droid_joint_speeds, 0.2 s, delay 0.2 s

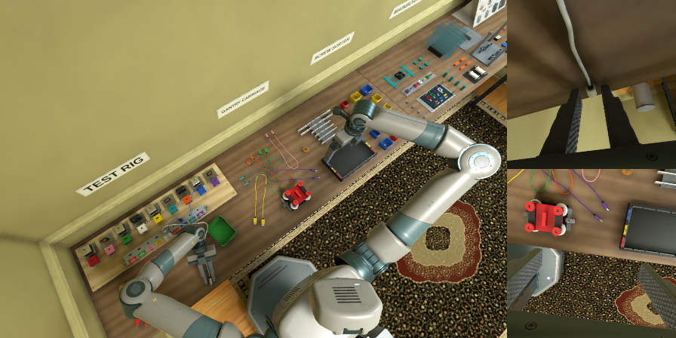R joints -5 124 16 113 124 -85 28, 439 -460 403, 0 0 -100, 0 -100 0, 128. L joints 85 37 -122 102 -68 92 -140, 373 287 21, -70 26 -67, -35 -94 0, 27. Torso joints 694. Base. Camera 245 124 1353, 32 -24 -92, -59 -81 0

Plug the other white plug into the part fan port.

[0.00, 0.00, 0.00, 0.00, 0.00, 0.00, 0.00, 0.00, 0.03, 0.01, 0.01, 0.02, 0.02, 0.02, 0.01, 1.00, 0.000, 0.000, 0.000, 0.00]
